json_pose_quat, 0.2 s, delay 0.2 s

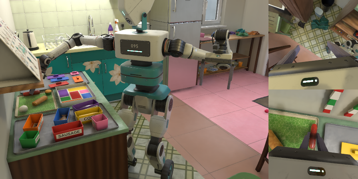R 362 -733 32, 38 -34 -86, -66 -75 0, 29. L 225 499 220, 26 0 -97, 0 -100 0, 128. Base. Camera 1418 600 675, -83 -40 -39, -42 91 -2
{"right": {"position": [0.362, -0.733, 0.032], "rotation": [0.094, 0.903, -0.339, 0.244], "gripper": 0.029}, "left": {"position": [0.225, 0.499, 0.220], "rotation": [0.000, 0.991, 0.001, 0.131], "gripper": 0.128}, "base": [0.000, 0.000, 0.000]}

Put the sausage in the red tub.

{"right": {"position": [0.362, -0.733, 0.043], "gripper": 0.028}}
